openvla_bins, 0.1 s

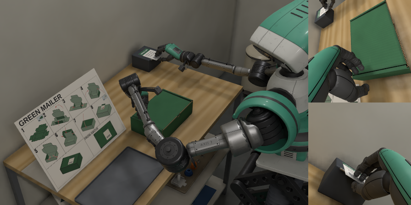R 25 -237 2099, -65 24 72, -53 -82 -20, 9, tips 15 35 124, 21 60 125, 4 57 125, -12 56 122, -28 57 109. L -51 43 1640, -3 85 53, -26 51 -82, 30, tips 15 -25 124, 21 -69 125, 4 -69 125, -12 -70 122, -28 -72 109. Base. Camera 1954, -1 -80 -60

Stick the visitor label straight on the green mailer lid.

128 128 128 128 128 128 0 128 128 128 128 127 128 128 127 128 128 127 128 128 127 128 128 128 128 128 128 128 80 128 128 128 128 128 128 128 128 128 128 128 128 128 128 128 128 128 128
